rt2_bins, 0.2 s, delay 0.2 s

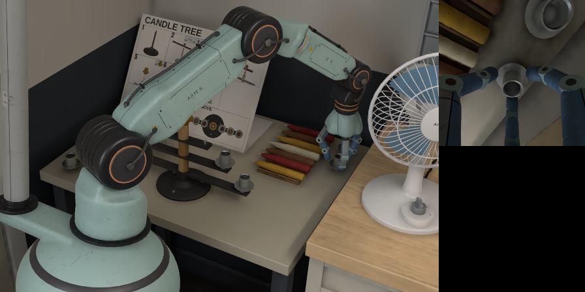R 540 -284 33, 1 0 -100, 0 -100 0, 43, tips 0 -29 147, 26 15 146, -25 15 147. Base. Camera -917 -707 1039, 74 39 -55, 49 -87 2

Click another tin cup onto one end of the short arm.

0 128 128 128 128 128 128 195 128 132 128 125 127 128 131 126 128 128 128 128
